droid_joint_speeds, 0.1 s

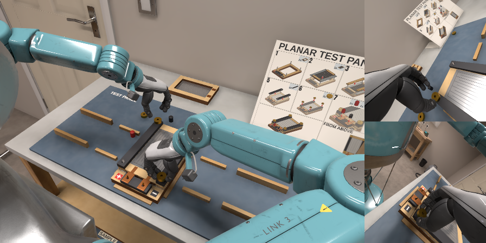R joints 109 44 -111 119 107 -41 -29, 393 -82 67, 0 -1 -100, -5 100 -1, 19, tips 15 31 124, 24 65 125, 6 64 124. L joints 109 26 -104 96 66 -56 58, 574 46 104, 0 0 -100, -92 40 0, 34, tips 15 -22 125, 24 -71 125, 7 -71 125. Torso joints 268. Base. Camera 64 -313 614, 66 35 -67, 47 -88 0

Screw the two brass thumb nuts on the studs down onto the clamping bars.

[0.45, -0.03, -0.51, 0.49, -1.69, 0.32, 2.71, 0.97, 0.000, 0.000, 0.000, 0.000, 0.000, 0.000, 0.000, 0.000, 0.000, 0.01, 0.00, 0.00, 0.00, 0.00, 0.00, 0.00, 0.65, 0.000, 0.000, 0.000, 0.000, 0.000, 0.000, 0.000, 0.000, 0.000, -0.002, 0.000, 0.000, 0.00]
